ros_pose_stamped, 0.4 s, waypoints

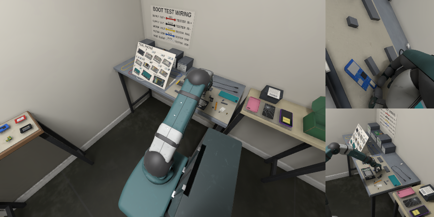R 45 -701 851, -21 -6 -98, 25 -97 1, 0, tips 17 35 106, 19 55 107, 7 44 68. Base. Head -59 50. Camera -21 107 1540, 33 -55 -77, -86 -51 0
pose: {position: {x: 0.0452, y: -0.7011, z: 0.8511}, orientation: {x: 0.986, y: 0.126, z: -0.109, w: 0.018}}
gripper: {position: 0.0000}
thumb: {thumb_x: 0.0172, thumb_y: 0.0345, thumb_z: 0.1063}
index: {index_x: 0.0189, index_y: 0.0547, index_z: 0.1074}
middle: {middle_x: 0.0068, middle_y: 0.0439, middle_z: 0.0677}
base: {forward: 0.0000, left: 0.0000, turn_left: 0.000}
head: {pan: -1.035, tilt: 0.874}

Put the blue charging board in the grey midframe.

pose: {position: {x: 0.0290, y: -0.7061, z: 0.8512}, orientation: {x: 0.985, y: 0.126, z: -0.116, w: 0.012}}
thumb: {thumb_x: 0.0182, thumb_y: 0.0375, thumb_z: 0.1044}
index: {index_x: 0.0198, index_y: 0.0518, index_z: 0.1064}
middle: {middle_x: 0.0067, middle_y: 0.0439, middle_z: 0.0668}
base: {forward: -0.0001, left: 0.0000, turn_left: 0.000}
head: {pan: -1.033, tilt: 0.875}
